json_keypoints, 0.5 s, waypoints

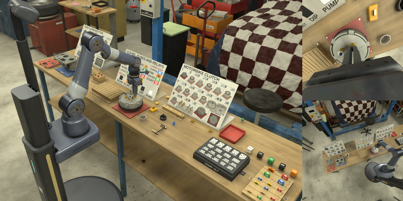R 507 -29 123, 0 0 -100, -17 -99 0, 8. Base. Camera -565 -1216 1099, 60 58 -55, 70 -72 0
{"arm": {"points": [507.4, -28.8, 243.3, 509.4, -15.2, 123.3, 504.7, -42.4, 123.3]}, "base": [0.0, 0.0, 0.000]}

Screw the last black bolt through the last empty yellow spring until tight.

{"arm": {"points": [507.2, -28.8, 239.9, 517.0, -26.1, 120.0, 497.7, -32.6, 119.9]}, "base": [-0.1, -0.1, 0.000]}
